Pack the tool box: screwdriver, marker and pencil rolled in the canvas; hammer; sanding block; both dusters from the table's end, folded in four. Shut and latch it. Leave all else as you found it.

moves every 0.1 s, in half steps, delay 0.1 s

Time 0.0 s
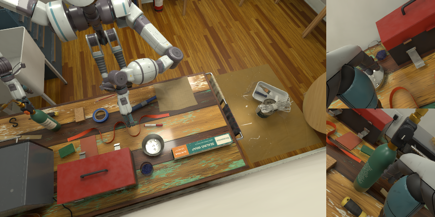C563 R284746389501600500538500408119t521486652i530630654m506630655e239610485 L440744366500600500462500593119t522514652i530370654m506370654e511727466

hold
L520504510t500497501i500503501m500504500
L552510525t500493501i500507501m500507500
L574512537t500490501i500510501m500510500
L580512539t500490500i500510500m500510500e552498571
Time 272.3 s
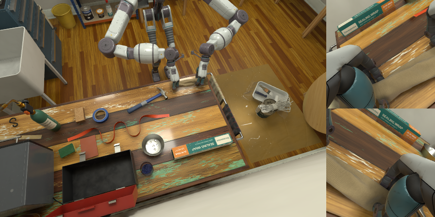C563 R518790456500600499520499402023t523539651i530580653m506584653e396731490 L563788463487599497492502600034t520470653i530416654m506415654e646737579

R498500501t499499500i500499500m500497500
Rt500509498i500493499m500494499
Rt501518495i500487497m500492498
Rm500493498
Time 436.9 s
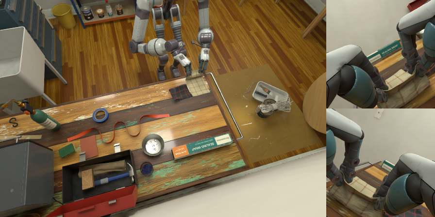C563 R546776470533589468541456420000t521548655i531563655m505560654e434798559 L570775478490589455490544589000t521453654i531437655m506440654e597804615

R510488467524500509500 L511488469525500506500
R508486468524500509500 L508488468523500507500
R508488468523500507500 L508490468524500509500
R508490471522500506500 L510490470523500507500e531470426
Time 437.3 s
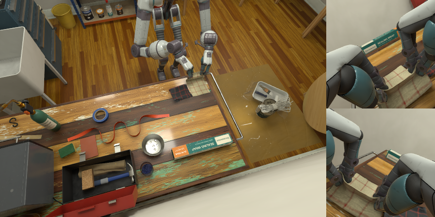C563 R548773464528595485543474414000t521548654i531563655m505560654e442794544 L572773472485595472489527596000t521453654i531437655m506440654e599800597

R507492482514500505500 L507492482515500503500e533476454
R504496495
hold
R497498502500500500500
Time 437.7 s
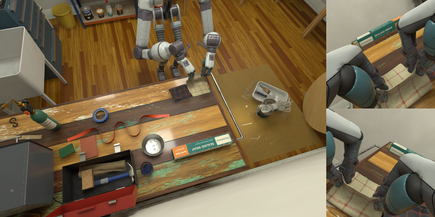C563 R549773461525597493544482412000t521548654i531563655m505560654e445792540 L573772469482597481488517598000t521453654i531437655m506440654e603797591

hold
hold
L502500499
hold
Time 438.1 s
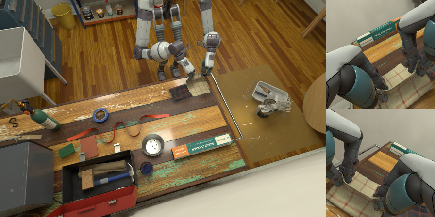C563 R549772461525597494544483412000t521548654i531563655m505560654e445792540 L573772469482597481488517598000t521453654i531437655m506440654e603797591

L502500499
L502500499
hold
hold
hold
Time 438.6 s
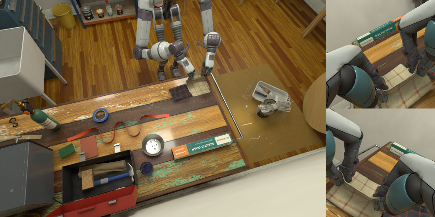C563 R549772462525597493544483412000t521548654i531563655m505560654e445792540 L573772469482596481488518598000t521453654i531437655m506440654e603797591

R505504486510500503500 L506504488510500503500
R509508476520500507500 L510508477520500507500
R511508469524500509500 L513510470524500509500e527470444
R513508470526500508500 L514510472525500506500e545462448
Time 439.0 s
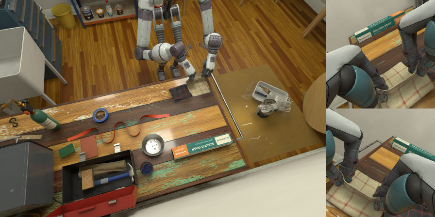C563 R550774458522598505545495411000t521548654i531563655m505560654e450789533 L574774465478597492488505599000t521453654i531437655m506440654e605793583

R512506473525500506500 L515506476525500506500e533464447
R512506473523500507500 L513506475524500509500e511470449
R511508471523500507500 L512508473524500509500
R511510471523500507500 L512510473523500507500
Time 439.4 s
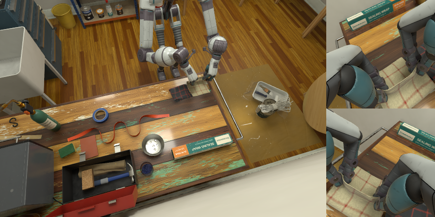C563 R553775453517596523545514412000t521548654i531563655m505560654e459784524 L577775460473596510488486598000t521453654i531437655m506440654e609786572

R511512474520500507500 L512512476522500506500e507472460
R509512478518500507500 L511512479518500504500e517472467
R509514478516500505500 L511512479516500505500e520472470
R509516478516502505500 L510516480516500505500e517472472
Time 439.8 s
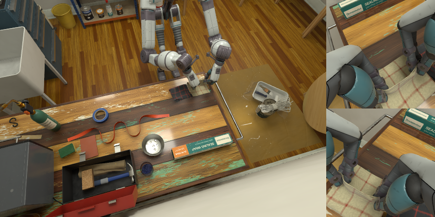C563 R555778448512592538544529415000t521548654i531563655m505560654e465779518 L579778456469592525489471595000t521453654i531437655m506440654e612780564

R509514478516500505500e517474472 L510516477516500505500e508474471
R509514478516500505500e508470468 L511516479516500505500e501478469
R507516477516500505500e507468467 L510516480516500505500e504476469
R507516480516500505500e508468468 L509514478516500505500e511472471
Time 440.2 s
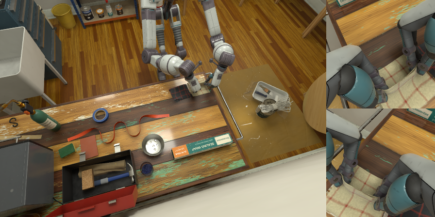C563 R556782444509586550542542420000t521548654i531563655m505560654e468773511 L581781452466586537491458590000t521453654i531437655m506440654e613774557

R507514482514500505500e505472474 L508514484514500505500e513472475
R505512486511502504500e503474478 L507512487512500503500e511476481
R504512489511502504500e501476479 L506512488511500501500e505480481
R502512486511500504500e504476479 L506512488510500503500e501484482
